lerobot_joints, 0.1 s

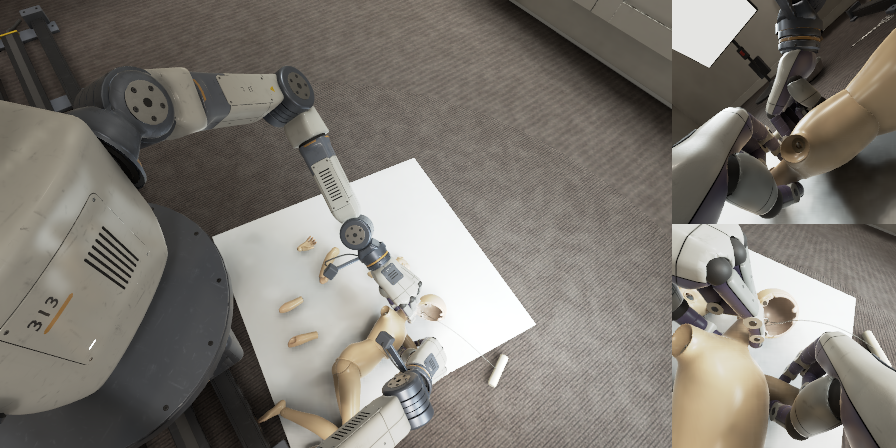R joints 55 1 -86 46 84 -30 -3, 575 129 22, -23 25 -94, 73 68 0, 8, tips 16 32 123, 15 64 125, 7 45 63, -10 43 55, -22 42 51. L joints 34 54 -76 93 113 10 -58, 544 190 58, 42 -25 -87, -69 54 -48, 14, tips 15 -26 125, 15 -64 125, 6 -45 62, -10 -43 56, -22 -41 51. Torso joints 23. Base. Camera 428 -81 908, -9 47 -88, 97 24 3
{"right_j1.pos": 54.7, "right_j2.pos": 1.3, "right_j3.pos": -86.3, "right_j4.pos": 46.4, "right_j5.pos": 84.4, "right_j6.pos": -30.5, "right_j7.pos": -2.6, "right_grip.pos": 8, "right_thumb_x.pos": 16.0, "right_thumb_y.pos": 31.8, "right_thumb_z.pos": 123.4, "right_index_x.pos": 15.0, "right_index_y.pos": 64.2, "right_index_z.pos": 125.4, "right_middle_x.pos": 6.9, "right_middle_y.pos": 44.6, "right_middle_z.pos": 63.2, "right_ring_x.pos": -9.9, "right_ring_y.pos": 43.3, "right_ring_z.pos": 55.5, "right_little_x.pos": -21.9, "right_little_y.pos": 42.1, "right_little_z.pos": 50.5, "left_j1.pos": 33.8, "left_j2.pos": 53.9, "left_j3.pos": -75.9, "left_j4.pos": 92.9, "left_j5.pos": 113.3, "left_j6.pos": 10.0, "left_j7.pos": -58.5, "left_grip.pos": 15, "left_thumb_x.pos": 15.3, "left_thumb_y.pos": -25.5, "left_thumb_z.pos": 124.8, "left_index_x.pos": 15.0, "left_index_y.pos": -64.2, "left_index_z.pos": 125.4, "left_middle_x.pos": 6.4, "left_middle_y.pos": -45.0, "left_middle_z.pos": 62.1, "left_ring_x.pos": -10.0, "left_ring_y.pos": -43.2, "left_ring_z.pos": 55.6, "left_little_x.pos": -21.8, "left_little_y.pos": -41.5, "left_little_z.pos": 51.0, "t1.pos": 22.7, "forward.pos": 0.0, "left.pos": 0.0, "turn_left.pos": 0.0}

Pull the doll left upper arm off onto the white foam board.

{"right_j1.pos": 54.5, "right_j2.pos": 1.3, "right_j3.pos": -86.9, "right_j4.pos": 47.4, "right_j5.pos": 83.4, "right_j6.pos": -30.1, "right_j7.pos": -0.9, "right_grip.pos": 0, "right_thumb_x.pos": 18.6, "right_thumb_y.pos": 58.3, "right_thumb_z.pos": 112.3, "right_index_x.pos": 20.2, "right_index_y.pos": 34.2, "right_index_z.pos": 112.0, "right_middle_x.pos": 6.9, "right_middle_y.pos": 44.7, "right_middle_z.pos": 63.2, "right_ring_x.pos": -10.1, "right_ring_y.pos": 43.6, "right_ring_z.pos": 55.3, "right_little_x.pos": -21.5, "right_little_y.pos": 42.1, "right_little_z.pos": 50.5, "left_j1.pos": 32.5, "left_j2.pos": 52.8, "left_j3.pos": -74.1, "left_j4.pos": 91.7, "left_j5.pos": 110.7, "left_j6.pos": 9.3, "left_j7.pos": -56.9, "left_grip.pos": 1, "left_thumb_x.pos": 17.1, "left_thumb_y.pos": -58.5, "left_thumb_z.pos": 112.5, "left_index_x.pos": 20.8, "left_index_y.pos": -34.0, "left_index_z.pos": 112.1, "left_middle_x.pos": 6.4, "left_middle_y.pos": -45.2, "left_middle_z.pos": 62.1, "left_ring_x.pos": -10.2, "left_ring_y.pos": -43.5, "left_ring_z.pos": 55.4, "left_little_x.pos": -21.2, "left_little_y.pos": -41.0, "left_little_z.pos": 51.3, "t1.pos": 22.8, "forward.pos": 0.0, "left.pos": 0.0, "turn_left.pos": 0.0}
